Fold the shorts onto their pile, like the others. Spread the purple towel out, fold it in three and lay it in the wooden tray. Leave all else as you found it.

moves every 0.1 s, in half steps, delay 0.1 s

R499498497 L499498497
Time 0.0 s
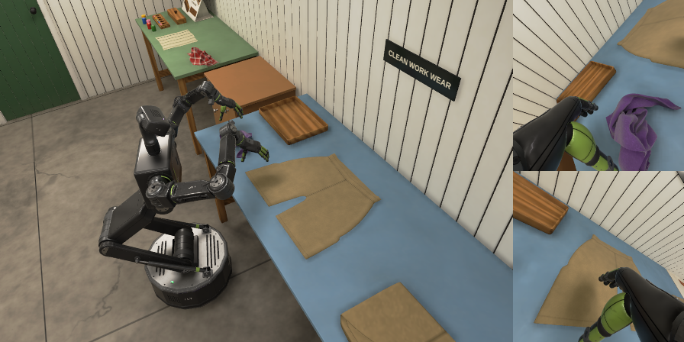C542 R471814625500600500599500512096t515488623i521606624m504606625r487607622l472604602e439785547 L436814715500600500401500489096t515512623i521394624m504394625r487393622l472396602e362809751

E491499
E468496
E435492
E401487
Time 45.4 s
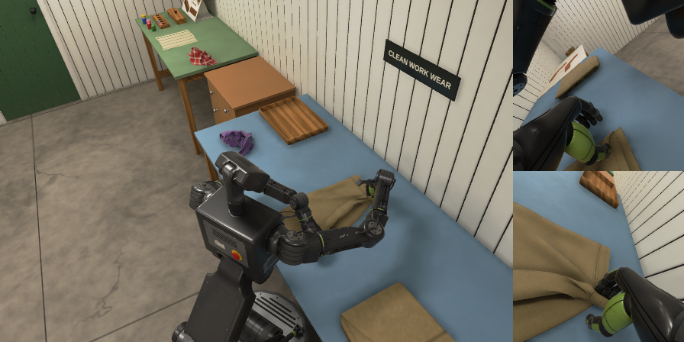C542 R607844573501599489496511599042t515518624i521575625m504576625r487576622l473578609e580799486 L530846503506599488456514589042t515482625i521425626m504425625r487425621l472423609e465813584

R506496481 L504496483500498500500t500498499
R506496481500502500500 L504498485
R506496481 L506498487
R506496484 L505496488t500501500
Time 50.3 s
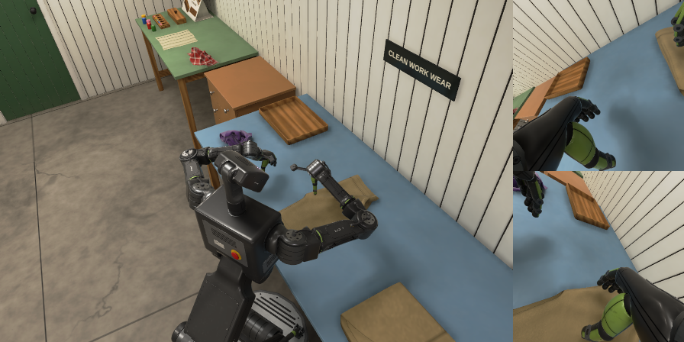C542 R544825581500600500531500595078t515500624i521593625m504593625r487593622l472595607e576797496 L488825614500600500443500418078t515500625i521407626m504407625r487407622l473405607e398792603

hold
hold
R503498497 L503496497
hold
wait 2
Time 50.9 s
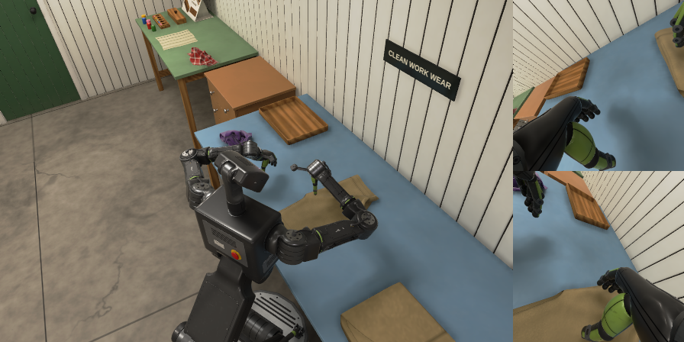C542 R544825581500600500531500595078t515500624i521593625m504593625r487593622l472595607e576797496 L488825614500600500443500418078t515500625i521407626m504407625r487407622l473405607e398792603

B500501497
B500503488
B499507474
B499511460
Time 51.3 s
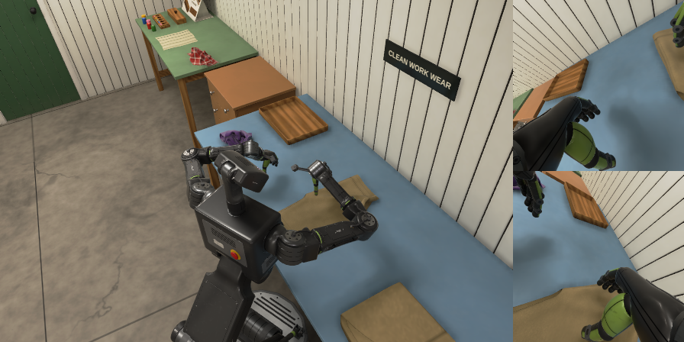C542 R547825579500600500534500594078t515500624i521593625m504593625r487593622l472595607e576797492 L492825613500600500440500420078t515500625i521407626m504407625r487407622l473405607e401792606

B498514448
B498517439
B498519432
B499520427
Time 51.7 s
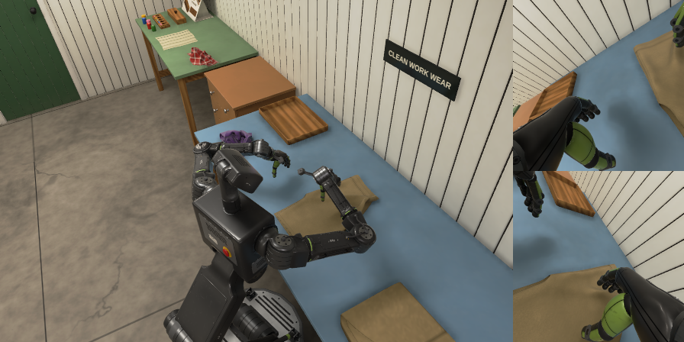C542 R555825566500600500550500587078t515500624i521593625m504593625r487593622l472595607e569797476 L507825609500600500427500432078t515500625i521407626m504407625r487407622l473405607e417792618

B499520425
B499520425
B498520428
B498518434
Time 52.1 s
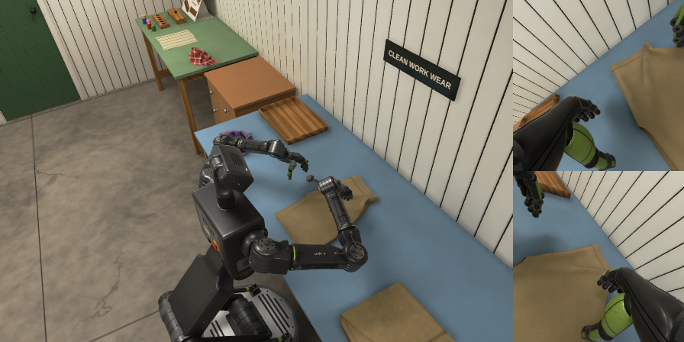C542 R564825547500600500568500573078t515500624i521593625m504593625r487593622l472595607e557797456 L527825601500600500413500450078t515500625i521407626m504407625r487407622l473405607e441792629

B499516443
B499513453
B499510464
B499506477
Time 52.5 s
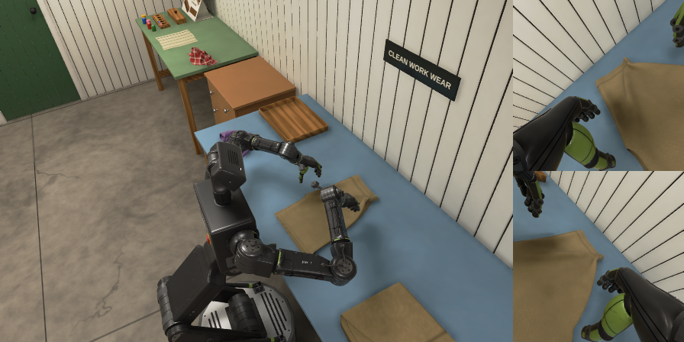C542 R567825535500600500578500562078t515500624i521593625m504593625r487593622l472595607e546797446 L538825593500600500407500463078t515500625i521407626m504407625r487407622l473405607e457792633

B500502490
hold
hold
hold
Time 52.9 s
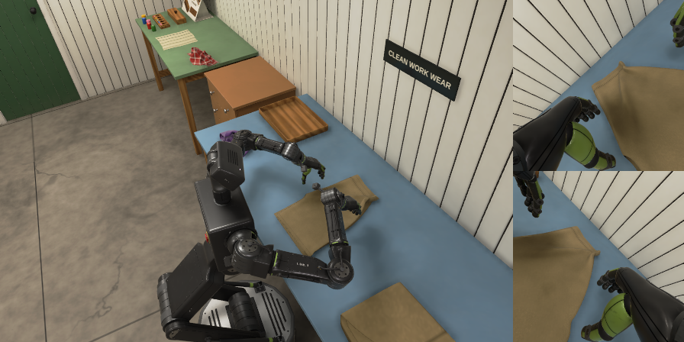C542 R567825533500600500579500561078t515500624i521593625m504593625r487593622l472595607e545797444 L539825591500600500406500465078t515500625i521407626m504407625r487407622l473405607e459792633

hold
R495506506502500500500 L501506494
R493516511 L505516486498502498500
R492526515504500500500 L508524483498504498500
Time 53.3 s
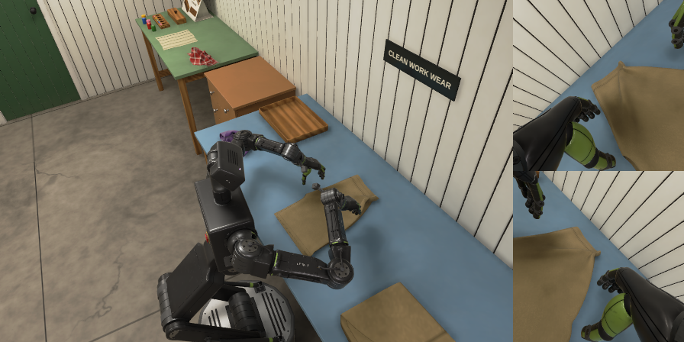C542 R566827534500600501579500561078t515500624i521593625m504593625r487593622l472595607e545799445 L540827590501600499406500465078t515500625i521407626m504407625r487407622l473405607e459793633

R492528517504500500500 L506528484496504498500
R490530515504500502500 L506530484496504498500
R493532511504500502500 L505534488496504496500
R493534507506500501500 L503534490498504496500
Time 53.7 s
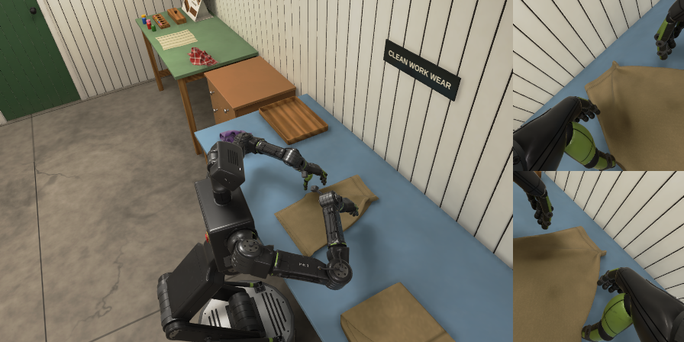C542 R565834538498600503579499561078t515500624i521593625m504593625r487593622l472595607e544803447 L541834587502600497405501468078t515500625i521407626m504407625r487407622l473405607e459797632

R495534506 L501534492498504498500
R496534504502500500500 L501534492
R498532502 L500532496
R498530500 L498530496
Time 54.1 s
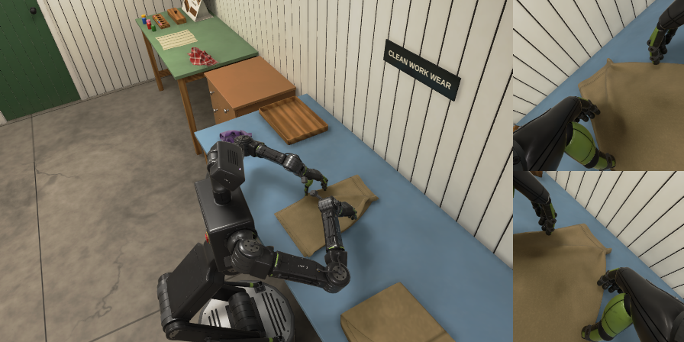C542 R564842539498600505579499561078t515500624i521593625m504593625r487593622l472595607e542808446 L542842586503600495405502470078t515500625i521407626m504407625r487407622l473405607e458800632

R498522498 L498524498
R498514498 L498512498
L498502498t500501500i500499500r500503500l500503501
Lt500496500i500502500m500501500r500505500l500504502
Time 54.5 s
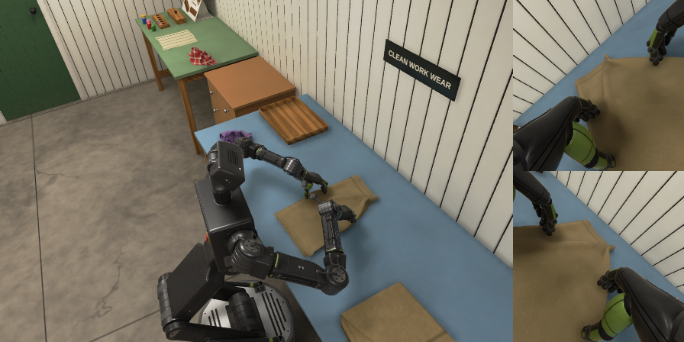C542 R565845539498600505579498561078t515500624i521593625m504593625r487593622l472595607e542809446 L542845586503600495405502470078t515500625i521407626m504407625r487407622l473406607e457802631

Lt501491501i499504501m500503500
Lt501490501i499505501l500502501
Lt500496500i500503500r500502500l500503501
R498500498 L500500498t500501499i500500499
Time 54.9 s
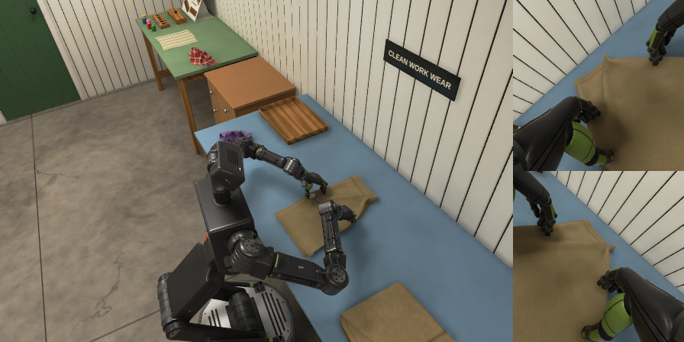C542 R565845539498600505579498561078t515500624i521593625m504593625r487593622l472595607e542809446 L542845586503600495405502470065t516491626i521412627m504410625r487412622l473410609e457802631

R498504498 L500504498t500504499m500501500r500502500l500502500
R498506498 L498506498t500502500i500500499m500502500r500504500l500503500
R500506498 L498506500t500501500i500501500m500503500l500503500
R498506498 L498506500r500503500
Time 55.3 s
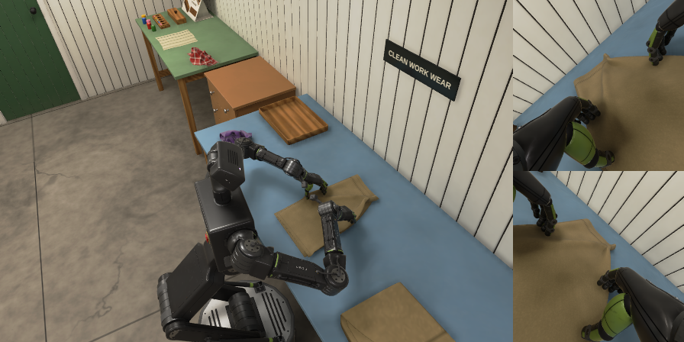C542 R565847539498600505579498561078t515500624i521593625m504593625r487593622l472595607e541810446 L542846586503600495405502470067t515494625i521412625m504412625r487415622l473414609e457802631

R498506498 L498506498t500501500m500501500
hold
Lr500501500
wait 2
R498500498 L498502500
R498502498 L498504500
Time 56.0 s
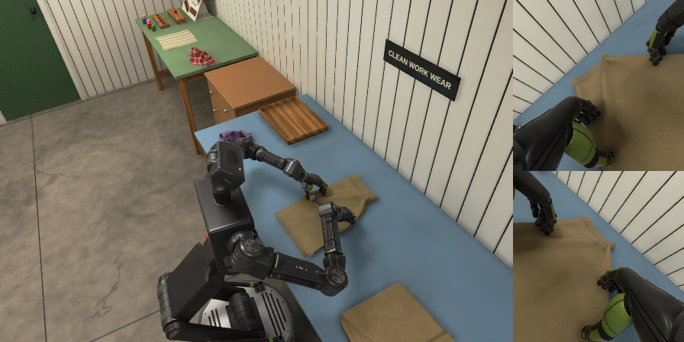C542 R565848539498600505579498561078t515500624i521593625m504593625r487593622l472595607e541811446 L542847586503600496405502470067t515495625i521412626m504413625r488417622l473415609e457803631

hold
hold
hold
R498502500 Lt500501500
R498504500
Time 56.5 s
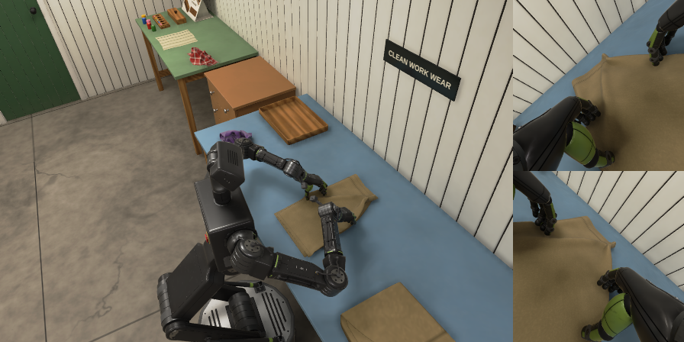C542 R564848539498600505579498561078t515500624i521593625m504594625r487593622l472595607e541811446 L542848586504600496405502470067t515495625i521412626m504413625r488417622l473415609e457803631

hold
hold
Rt500512500i500488500m500488500r500489500l500492502 Lt500494500i500503500m500502500
Lt500483499i500509500m500505500
Rt500512500i500488500m500488500r500489499l500491501 Lt501471496i500514499m500508499
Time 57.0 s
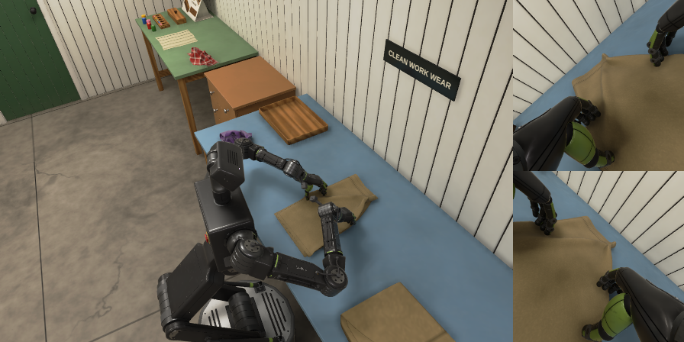C542 R564848539498600505579498561064t515506624i521584625m504586625r487585622l472588609e541811446 L542848586504600496405502470059t515489625i521416626m504415625r488417622l473415609e457803631

Rt500510500i500495500m500495500r500495499l500494500 Lt502469494i500517498m500511499r500504500l500504500
Rt500504500i500496500m500495500r500496500l500494500 Lt502475493i500517497m500514498r500510500l500511500
Rt500504500m500496500 Lt500491498m500513499r500513500l500513500
Rt500504500 Lt499503502i500504500r500513500l500512500
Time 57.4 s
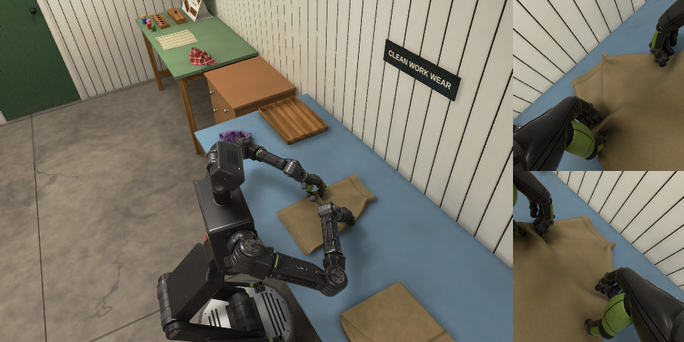C542 R564848539498600505579498561054t515511624i521578625m504580625r487579622l472580609e541811446 L542848586503600496405502470012t517459619i521435623m504429624r488426622l473425610e457803631

Rt500505500 Lt499508503m500505501r500510500l500508500
Rt501505500i500497500m500499500r500495500l500495500 Lt499507502i500500501r500508500l500506500
Rt501516498i500491499m500496499 Lt499506502l500504500
Rt502526496i500487498m500492499r500495500l500496500 Lt499505502i500499501r500504500
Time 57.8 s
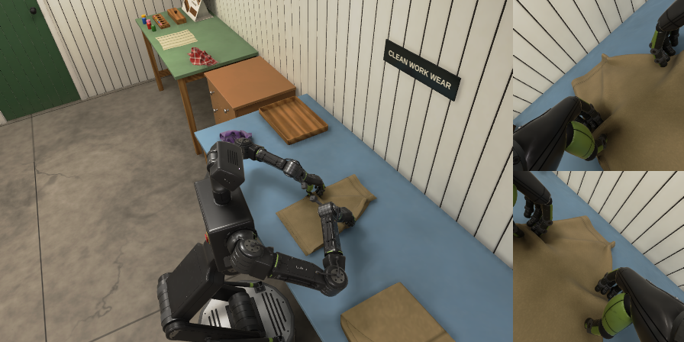C542 R564848539498600505579498561046t515515624i521574625m504579625r487575622l472576609e541811446 L542848586504600496405502470018t516467622i521436624m504433625r488436622l472435610e457803631

Rt501521496m500492499r500496500l500496500 L498500498m500502500l500502500
Rt500508499m500493500r500494500l500494500 Lt500503501r500503499l500502500
Rt500499501i500497500m500495500r500493500l500493500
Rt499496502i500499501r500494500l500494500 Ll500502500
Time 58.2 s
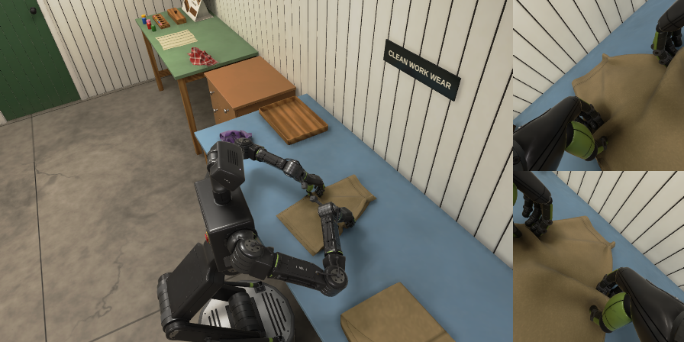C542 R565848539498600505579498561021t516532622i521565624m504571625r487568622l472570609e541811446 L542848586504600496405502470020t515470624i521435625m504435625r488439622l472437610e457803631

Rt499495501m500497500r500496500 Lr500501500
Rm500497500r500496500l501497500 Lt500503500r500501500
Rt500496501l501497500
Rt500496501 Lt500503501
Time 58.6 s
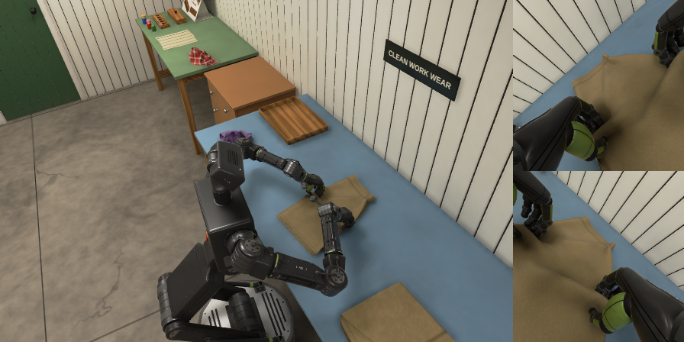C542 R565848539498600505579498561024t515528623i521564625m504569625r487563622l473564609e541811446 L542848586503600495405502470021t515471623i521435625m504435625r488439621l472439610e457803631

Rl500499500
hold
Rt500497501
Ri500501501 Lr500501500
hold
Rm500498500r500499500l500499500
Rr500498500
Rt500505499i500496499m500496500 Lt500495499i500503500m500503500
Rt501516496i500491498m500494499 Lt501485495i500508498m500506498
Rt502526491i500486495m500491497l500499500 Lt502475490i500513496m500509497r500501500
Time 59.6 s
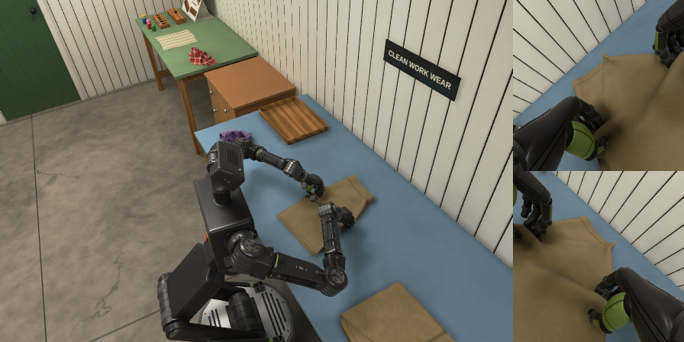C542 R564848539498600505579498561018t516531623i521561625m504566625r487561622l473563609e541811446 L542848586503600495405502470013t516466623i521439624m504437625r488440622l472439610e457803631

Rt502526490i499486495m500491497r500498500l500498500 Lt503476489i500513495m500509497r500502500l500501500
Ri499487495m500492498l500497500 Lt502483493l500502500
Rr500497500 Li499511496
Rt502519492i500486495m500493498l500498500 Lt501483493i499512496m501506498r500502500l500502500
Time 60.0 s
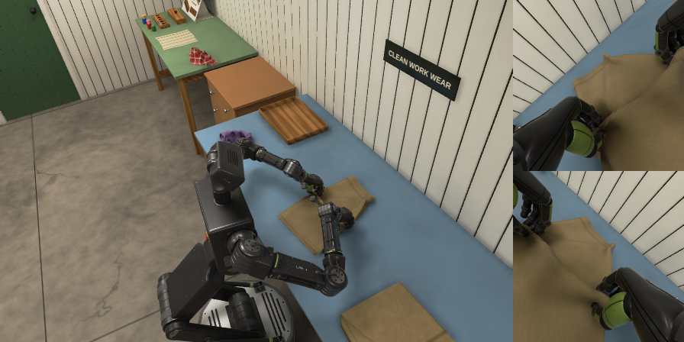C542 R564848540498600505579498561006t516539621i520559624m504561624r487558622l472560609e541811446 L542848586503600495405502470001t517457620i521441624m504441624r488442622l472440610e457803631

Ri500485495m500492498r500497500l500498500 Li499513496m501507498r500503500l500502500
R500504496t502520492l500498500 Lt501483492l500502500
Rt502520491i499484494m500492497r500497499l500498500 L498502498t501482492i499514495m500508498r500503500l500502500
Rt502522490i499483494m500492497l500498500 Li500515495l500502500
Rm500491497r501497499l500498500 Lt501481491m500508497r500503500
Ri498483494 Lt501480490i500516494l500502500
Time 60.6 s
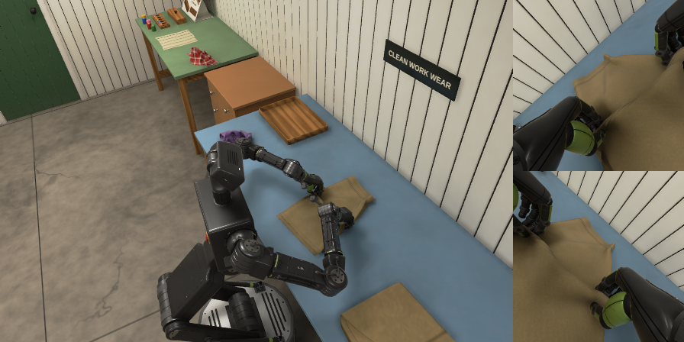C542 R565848540499600506579498561005t517539622i523558625m504560625r487555622l472556609e541811446 L542848586504600496405502470000t518457621i521442625m504443625r488445622l472444610e457803631

Rm501491497l500499500 Lt501479490m501509497r500503500
Rt502523490i498483494r500498500l500499500 Li498516494
Ri499482493 Ll500501500
Rt502524490i498482493m500491497r500498500l500499500 Li498517494r500502499l500501500
Rt501525489r500497500l500498500 Lt501478489i499517493m500509496l501502500
Ri497481493
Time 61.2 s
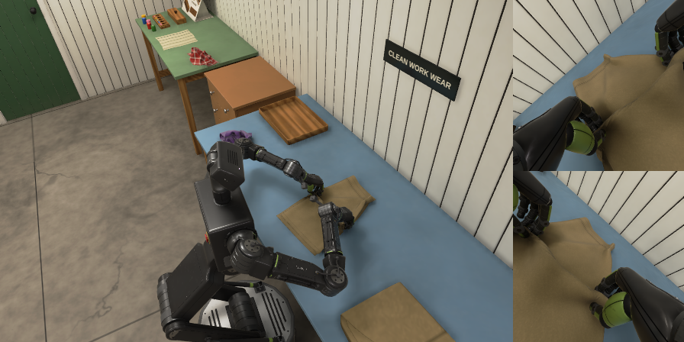C542 R565848540499600506579498561004t516539623i521558626m503559625r487554622l472554609e541811446 L542848586504600496405502470000t518457622i520442625m504444625r487448622l472446610e457803631

Rm501490496 L498504500t501477489r500502500
Rt503526488r500497499 L498504500
R499502494i500480492m501490496l500499500 L498500500m501509496
R499494494m501490496 L498490500i499518493
R501484494 L498482500
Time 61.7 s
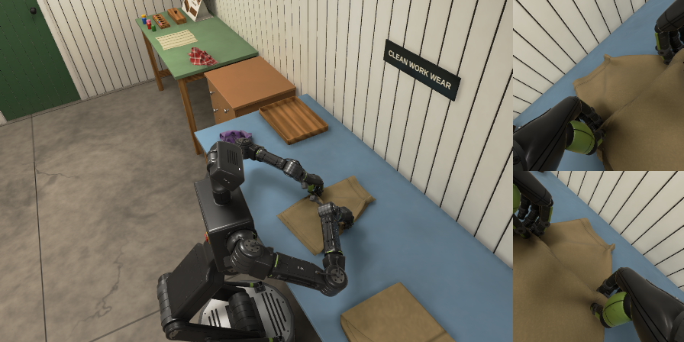C542 R564847540498600505579498561004t515538623i516557626m504557625r487552622l472552609e541811446 L542847586503600495405502470000t517457622i520442625m504445625r487449622l473447610e457803631

R501476494t504527488m501490496e508482499 L498472500i500518493
R498470496 L498468498t502477489r500501500l500501500e504482504
R500466496r501498499l501499500 L498466498m501509496
R500464496i504479492 L498464498
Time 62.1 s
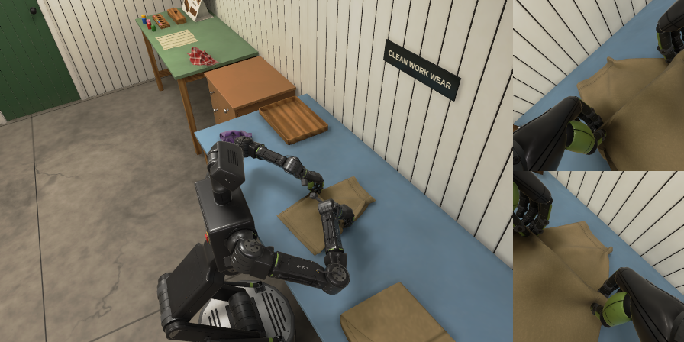C542 R564842539498600505579498561003t515539623i516558626m504557626r487551622l472552609e542807446 L542841586503600495405502470000t518457622i520442626m504445625r487450622l473448610e458800632

R500464496 L498464498
R500464498t503528487m500490495r500498500l500499500 L498462498t501476488i499519492
R498464498i498479491 L500464498
R498464498 L500464500
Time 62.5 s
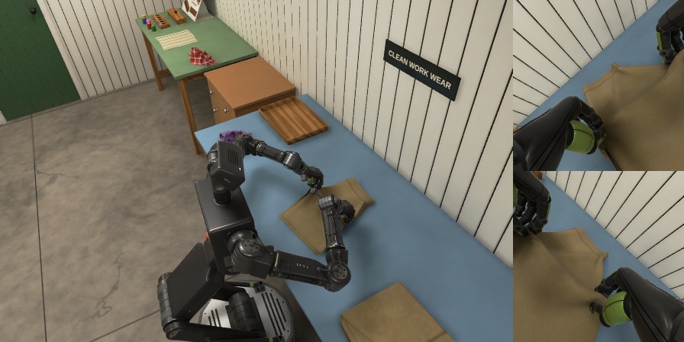C542 R565835539498600505579498561003t517538623i522557627m504557626r487551622l473551609e544804447 L542834586503600496405502470000t517457622i518442626m504445625r487450622l473448610e459797632

R498468498r500498499 L498468498
R500470498 L498470498
R500472498 L498472498
R498480498 L498480498
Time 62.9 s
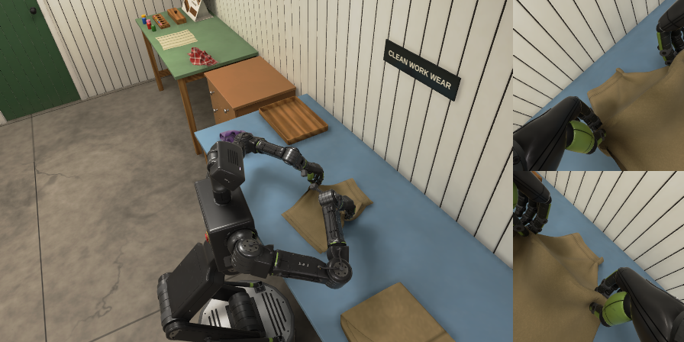C542 R565829539498600505579498561003t517538623i522557627m504557626r487550622l473550609e545801448 L542828586503600496405502470000t517457622i517442626m504445625r487450622l473448610e460795632

hold
hold
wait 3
R498482496502500498500 L498482500500500498500
R498468496504500496500 L498468500501498494500
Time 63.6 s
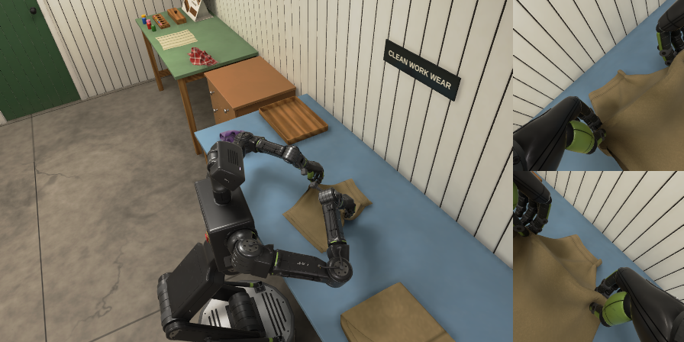C542 R565828539498600505579498561003t517538624i522557627m504557626r487550622l473550609e545800448 L542827586503600496405502470000t517457622i517442626m504445625r487450622l473448610e460794632

R498458496505502494500 L498458498503498492500
R498456496505502494500 L496454498503500492500
R498450498505500492500 L496450498503500492500
R498446496505500492500 L498448498503500492500
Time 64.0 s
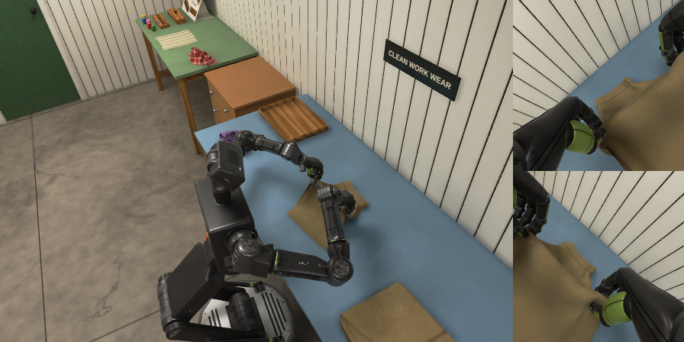C542 R565819539502600509579493560003t517538623i522557627m504557626r487550622l473550609e546797447 L542819586509600497405507469000t517457622i517442626m504445625r487450622l473448610e460792633

R498444496505500492500 L498444498503500492500
R498442496507500493500e506470497 L496442498503500490500e502476502
R498440496507500493500 L496440498505498488500e504474502
R498440496507502491500 L496440498505498488500
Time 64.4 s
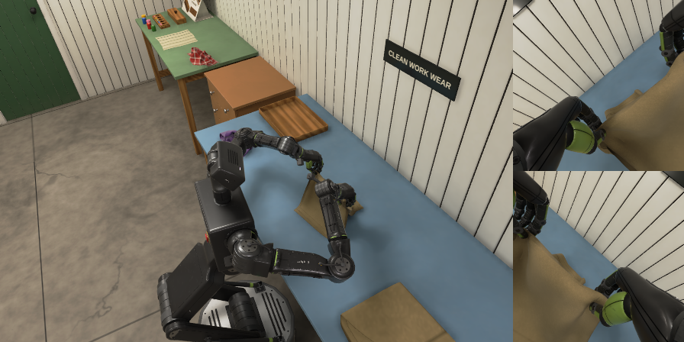C542 R565807539508599513579486560003t517538623i522557627m504557626r487550622l473550609e547791447 L542807586516599499406515469000t517457622i517442626m504445625r487450622l473448610e461787633

R496440496507502489500 L496440498503500488500
R496440496509500487500 L496440498503500486500
R498440496511500487500 L496440498506500484500
R497442494509502489500 L496440498506500484500
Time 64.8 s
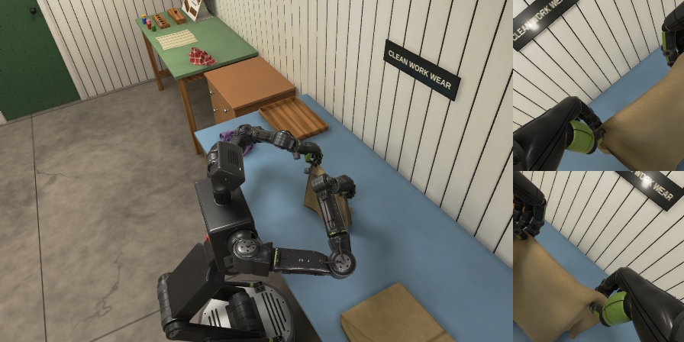C542 R565795539516597519577475558003t517539623i522557627m504557626r487550622l473550609e547786447 L541795587525597502408525469000t517457622i517442626m504445625r487450622l473448610e462783633

R497444494509502489500 L496444498505498486500
R498446496509500489500 L494446497505498486500
R498450496509500489500 L496448498503500488500
R496452496507502489500 L496452498503500488500
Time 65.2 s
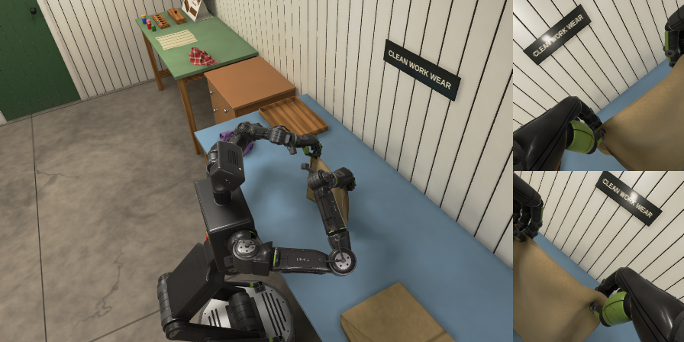C542 R565783539524594525575465556003t517539623i522557627m504557626r487550622l473550609e548783447 L541783587535593506411535470000t517457622i517442626m504445625r487450622l473448610e463780633

R496458496507502491500 L496458498503498490500
R498464496507500493500 L496462500503498490500
R498478496 L498476500503500494500
hold
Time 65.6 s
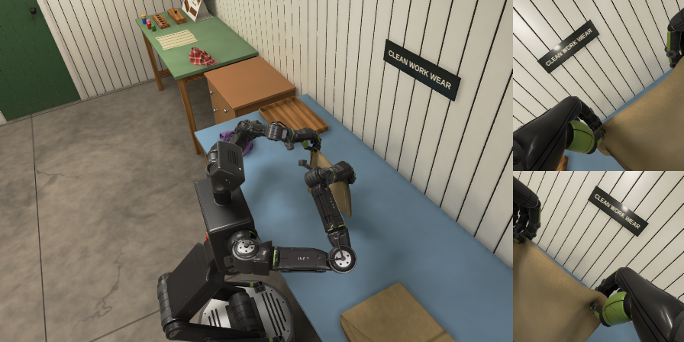C542 R565775539530591530573458554003t517539623i522557627m504557626r487550622l473550609e548780447 L541775587541591508414542470000t518456622i517442626m504445625r487450622l473448610e463778633

hold
R500498496
hold
hold
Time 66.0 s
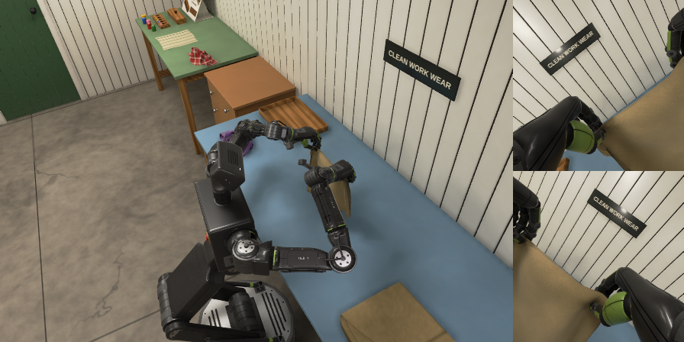C542 R565775539530591530573458554003t517539623i522557627m504557626r487550622l473550609e548780447 L541775587542591508414542471000t518456622i517442626m504445625r487450622l473448610e463778633

hold
hold
hold
hold
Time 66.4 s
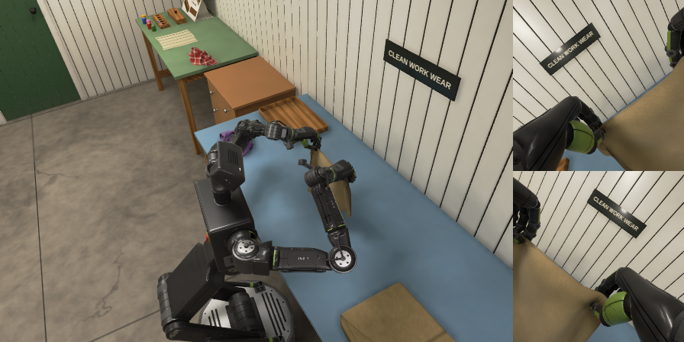C542 R565775539530590530573458554003t517539623i522557627m504557626r487550622l473550609e548780447 L541775587542591508414542471000t518456622i517442626m504445625r487450622l473448610e463778633

hold
hold
hold
hold
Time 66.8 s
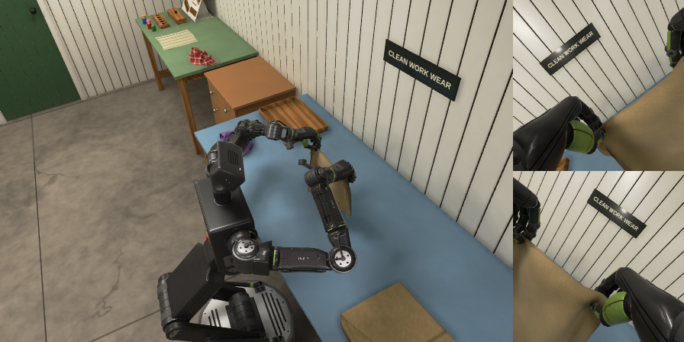C542 R565775539530590530573458554003t517539623i522557627m504557626r487550622l473550609e548780447 L541775587542591508414542471000t518456622i517442626m504445625r487450622l473448610e463778633

hold
hold
hold
hold
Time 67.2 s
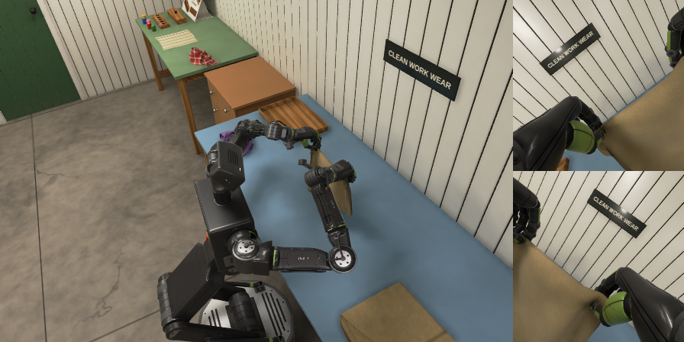C542 R565775539530590530573458554003t517539623i522557627m504557626r487550622l473550609e548780447 L541775587542591508414542471000t518456622i517442626m504445625r487450622l473448610e463778633

hold
hold
hold
hold
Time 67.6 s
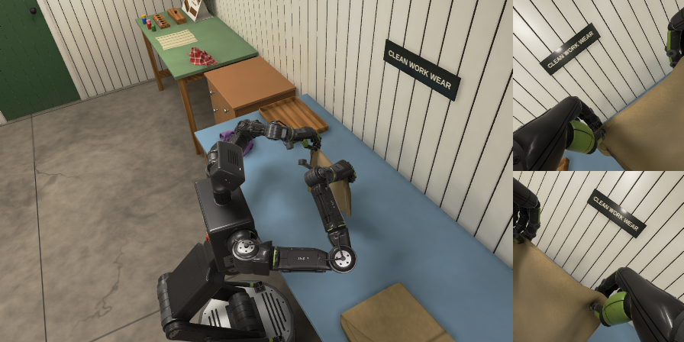C542 R565775539530590530573458554003t517539623i522557627m504557626r487550622l473550609e548780447 L541775587542591508414542471000t518456622i517442626m504445625r487450622l473448610e463778633

hold
hold
hold
hold
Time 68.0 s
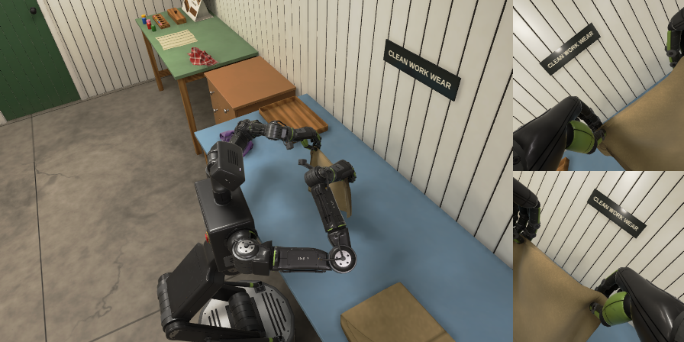C542 R565775539530590530573458554003t517539623i522557627m504557626r487550622l473550609e548780447 L541775587542591508414542471000t518456622i517442626m504445625r487450622l473448610e463778633

hold
hold
hold
hold
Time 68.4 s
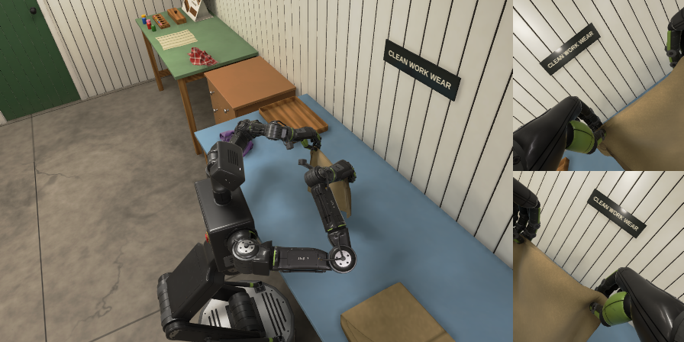C542 R565775539530590530573458554003t517539623i522557627m504557626r487550622l473550609e548780447 L541775587542591508414542471000t518456622i517442626m504445625r487450622l473448610e463778633

hold
hold
hold
hold
